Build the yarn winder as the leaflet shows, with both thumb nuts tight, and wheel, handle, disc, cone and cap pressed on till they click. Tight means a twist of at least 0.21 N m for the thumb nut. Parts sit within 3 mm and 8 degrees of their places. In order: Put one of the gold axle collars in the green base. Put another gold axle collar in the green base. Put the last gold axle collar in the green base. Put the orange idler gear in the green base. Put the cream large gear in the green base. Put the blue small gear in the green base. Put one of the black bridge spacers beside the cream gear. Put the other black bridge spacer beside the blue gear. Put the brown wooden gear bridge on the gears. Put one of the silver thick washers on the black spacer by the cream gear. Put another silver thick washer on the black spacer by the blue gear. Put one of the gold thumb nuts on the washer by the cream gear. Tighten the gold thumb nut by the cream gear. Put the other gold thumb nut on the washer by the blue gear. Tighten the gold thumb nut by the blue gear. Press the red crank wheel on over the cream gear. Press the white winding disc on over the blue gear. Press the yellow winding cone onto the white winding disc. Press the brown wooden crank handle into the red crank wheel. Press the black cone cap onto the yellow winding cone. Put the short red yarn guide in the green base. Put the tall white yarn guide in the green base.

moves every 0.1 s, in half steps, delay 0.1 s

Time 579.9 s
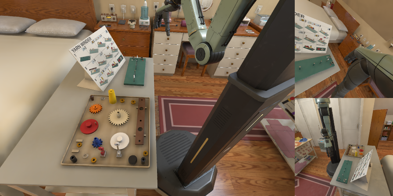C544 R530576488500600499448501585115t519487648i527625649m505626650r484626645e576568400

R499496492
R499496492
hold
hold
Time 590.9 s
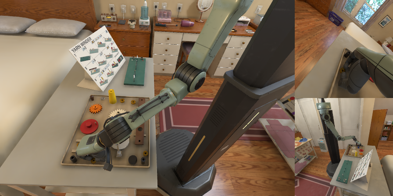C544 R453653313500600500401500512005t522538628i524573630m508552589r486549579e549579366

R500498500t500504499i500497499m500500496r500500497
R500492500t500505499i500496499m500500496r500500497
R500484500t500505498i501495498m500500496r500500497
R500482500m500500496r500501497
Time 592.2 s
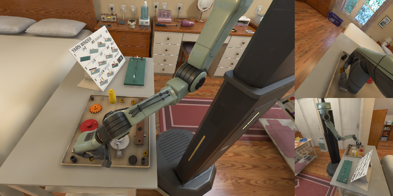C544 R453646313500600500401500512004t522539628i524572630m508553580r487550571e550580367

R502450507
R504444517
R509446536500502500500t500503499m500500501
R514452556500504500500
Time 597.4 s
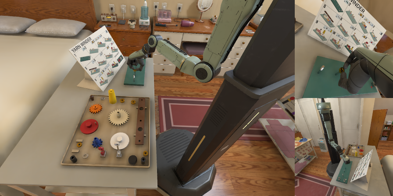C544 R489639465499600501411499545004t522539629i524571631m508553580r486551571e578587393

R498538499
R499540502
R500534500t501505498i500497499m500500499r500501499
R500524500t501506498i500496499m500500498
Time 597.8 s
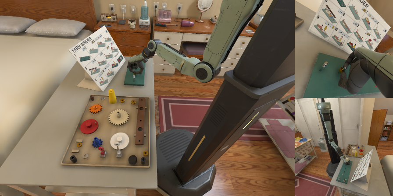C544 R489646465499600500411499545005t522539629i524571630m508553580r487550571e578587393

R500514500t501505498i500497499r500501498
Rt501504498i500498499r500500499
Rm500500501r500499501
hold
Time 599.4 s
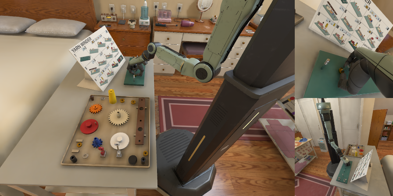C544 R489648465499600501411499545010t522536629i523576631m508552587r487549577e578587393

R491442477500498500500
R479440457500494500500r500500501
R471446437500492500500
R467458421499492502500
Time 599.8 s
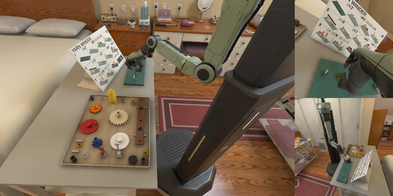C544 R487636459499600501410499544010t522535629i523577631m508552589r487549579e579587391

R462468411499490502500
R460476407499488502500
R460482407499488502500
R460490407499490502500
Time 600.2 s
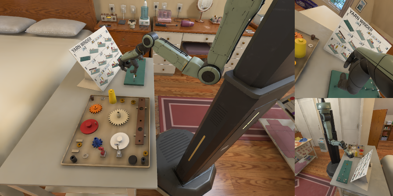C544 R478628440498600502407498537010t522535629i523577631m508552589r487549580e582587389

R458494406499490502500
R460494404499488502500
R460496404499488502500
R458500406499488502500
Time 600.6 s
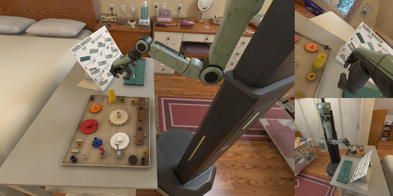C544 R469626419498600502404497529010t522535629i523577631m508552589r487549580e582587390

R458504406497488503500
R458506406497490503500
R460506407499490502500t500501500
R458506406499488502500
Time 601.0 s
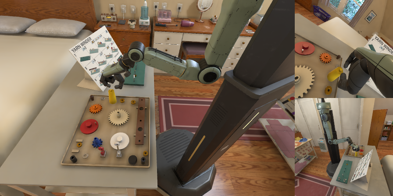C544 R460627398496600502402496521010t522535629i523577631m508552589r487549580e577587391

R460508404499488502500
R460510404499488502500
R460512407497490503500
R460514407497490503500
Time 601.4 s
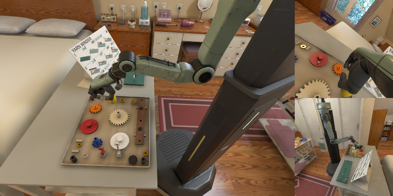C544 R451628377496600502401495513009t522536629i523577631m508552589r487549580e568586389

R460516407499488502500
R460516407499488502500
R460518410499490502500
R462522411499490502500
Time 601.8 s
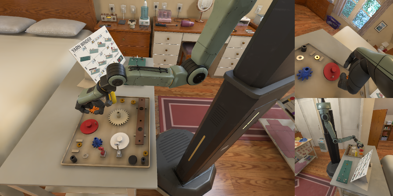C544 R442632356494600501400494505009t522536629i523577631m508552589r487549580e557584384

R464524415497490503500
R469526428497490503500
R473526441499492502500
R481524461
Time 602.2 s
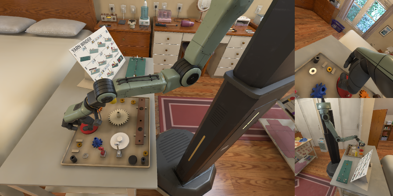C544 R434637337493600500400494497009t522536629i523577631m508552589r487549580e547581377

R491522477499498502500
R496514492
hold
hold
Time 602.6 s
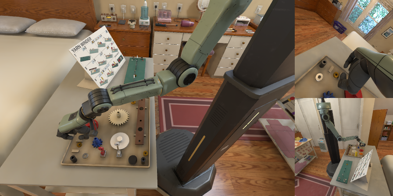C544 R431642331493600500400493495009t522536629i523577631m508552589r487549580e543579373

hold
R500500500
hold
R501506498
R504518493
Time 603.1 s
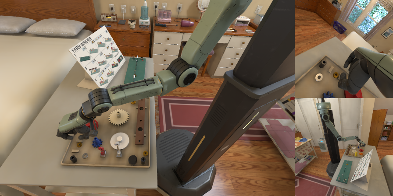C544 R431642331493600500400493495009t522536629i523577631m508552589r487549580e543579373

R505530491
R502540494
R501540498
R500530500
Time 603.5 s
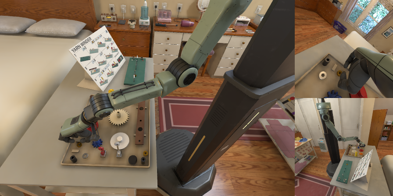C544 R432648329493600500400493495009t522536629i523577631m508552589r487549580e542578373

R500518500
hold
hold
Rt500501500i500498500
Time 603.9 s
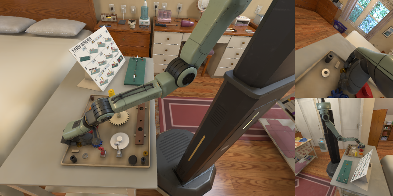C544 R432653329493600500400493495009t522536629i523577631m508552589r487549580e541578372

Rt500504500i500495500
hold
Ri500495500
Rt500498499i500499499
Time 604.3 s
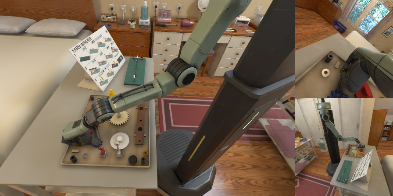C544 R432653329493600500400493495005t522539629i524573631m508552589r487549580e541578372

Rt501500498i501497498m500500499r500500499
Rt501501498i501497498m500500497r500500496
Rt501503499i501497499m500500496
R500498500t500504499i500496499m500500496r500500496
R500492500t500505499m500500496r500500497
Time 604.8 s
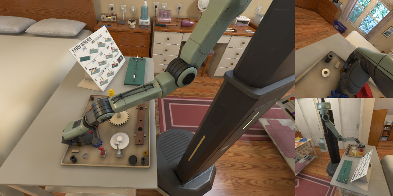C544 R432653329493600500400493495005t522538628i524572630m508552586r487549577e541578372

R500486500t500506498i500494498m500500496r500500497
R500482500i501494497m500500496r500500497
R500480500t501506498m500500496r500501497
R500480500m500500496r500501497
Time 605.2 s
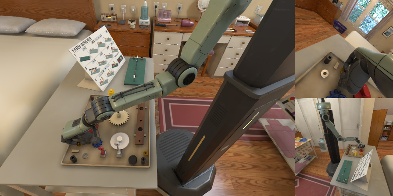C544 R432650329493600500400493495005t522538628i524572631m508552581r487549573e542578372

R498478499t501504499i501495498r500501497
R500486500m500501498r500501497
Rr500501498
Rt500505498m500501499r500502499
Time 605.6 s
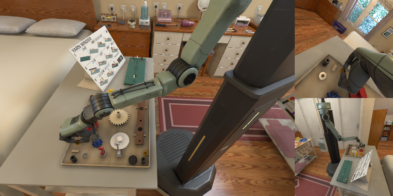C544 R432646329493600500400493495005t522538629i524571631m508553577r487550569e542578373

hold
R500498503
R504488511500498500500
R510476526500496500500
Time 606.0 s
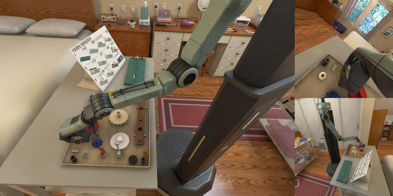C544 R432646330493600500400493495005t522538629i524571631m508554576r487552568e543578373

R517470545500494500500
R523468563500494500500
R529470578500492500500t501506497
R531470588500490500500t501507497i501495497
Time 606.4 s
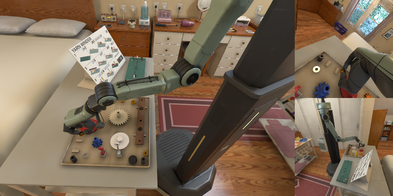C544 R435640339493600500401493491005t522538629i524571631m508554576r487552568e549582379

R533472595500490500500i501494497m500500499r500500499
R535474596501490498500
R535476596501488498500
R533476598501488498500
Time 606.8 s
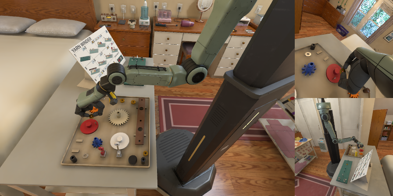C544 R443633359492600499402492483005t522538629i524571631m508554576r487552567e560585387

R533478598501490498500
R533480598501490498500
R535482599501490498500
R535482599500490497500
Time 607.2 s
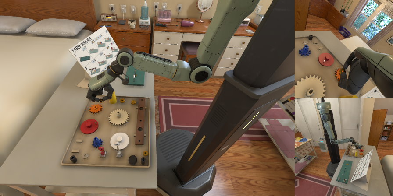C544 R450628381492600498404492475005t522538629i524571631m508554576r487552567e568586391

R535482599500488500500
R535486599501488498500
R535488599501490498500
R534488600501490498500
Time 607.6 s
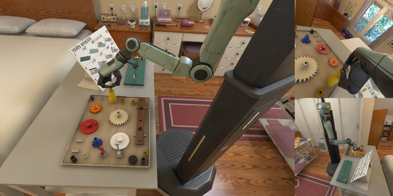C544 R459624402492600497406492466005t522538629i524571631m508554576r487552567e570587394

R534488600501490498500
R535490602500490497500
R535494602500488497500
R535494602501488498500
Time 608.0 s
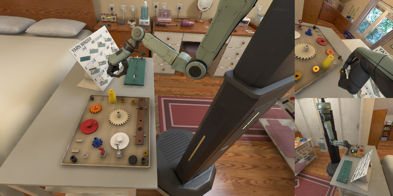C544 R466622424492600496409491459005t522538629i524571631m508554576r487552567e567586399

R535496602503490497500
R534498600503490497500
R535502602501488498500
R535504602500488497500
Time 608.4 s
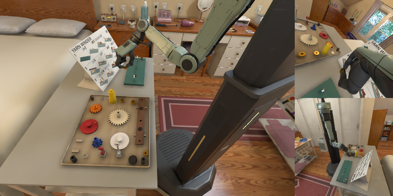C544 R474621446492600496413492451005t522538629i524571631m508554576r487552567e562584408

R534510600500490497500
R535516599501490498500
R534526593501490498500
R531534585501490498500
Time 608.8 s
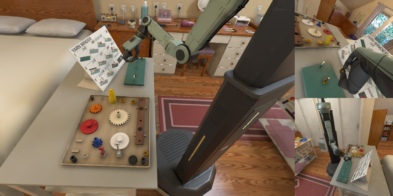C544 R482623468493600495418491444005t522538629i524571631m508554576r487552567e557579423

R523542566501492498500
R514548546
R509544523
R504534508503498500500
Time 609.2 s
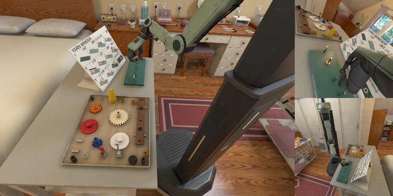C544 R487632483493600494421491439005t522538629i524571631m508554576r487552567e555574435

R499516502
R498504499
Rt501506498i501495498
Rt501504498i500497498m500500501r500500501
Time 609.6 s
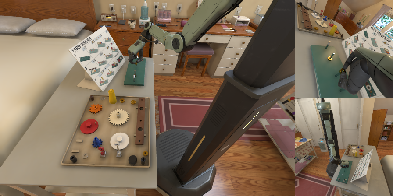C544 R488637484494600495422492438005t522538629i524571631m508554576r487552567e554573436

Ri500497499m500500502r500499502
R501502498m500500503r500499503
R501506498t501503499m500499503r500499503
R501506498m500499503r500499502
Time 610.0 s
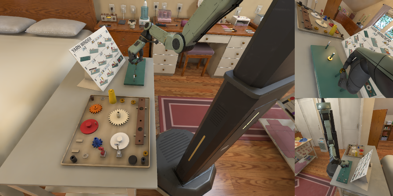C544 R488637484494600495422492438005t522538629i524572631m508554577r487551569e554573435

R500506500
R500508500
R500508500
R500508500
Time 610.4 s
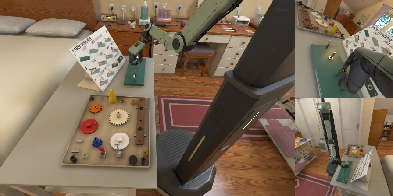C544 R488639484494600495422492438005t523538629i524571631m508553580r487550571e554573435

R500508500
R500504500
hold
hold
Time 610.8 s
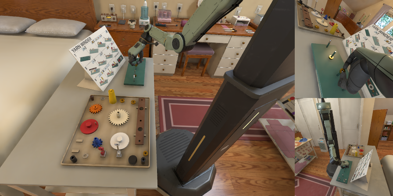C544 R488640484494600495422492438005t523538629i524571631m508553580r487550571e554573436

R501512498
R501526498
R501532498t500504498i501497498r500500501
R500532500i501496497r499500500
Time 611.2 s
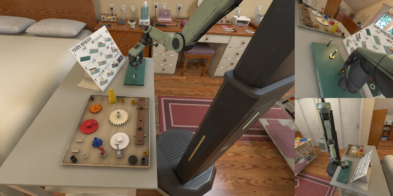C544 R488643484494600495422492438005t523538629i524571631m508553580r487550571e554573436

R500528500t500505498m500501498r500501499
R501520498i501495497m500501497r500501497
R501510498t501506497i501494497
Rm500500498r500501498
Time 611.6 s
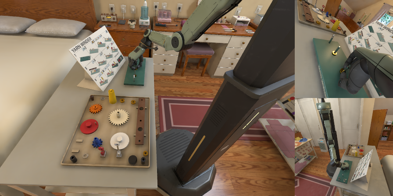C544 R488649484494600495422492438005t522538629i524572631m508553579r486551570e553572438

Rt501506498
Rm500500499
Rt501505499i501495498
Rt500502499i500498499
Rt500499500i500501500m500500501
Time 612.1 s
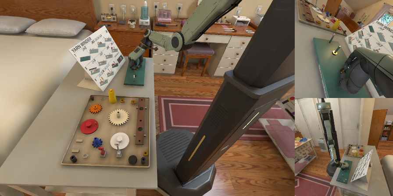C544 R488649484494600495422492438005t522538629i524572631m508554576r486552568e553572437

hold
R500502500t500498500i500501500
Rt500498500i500502500
Rt500497500i499503500
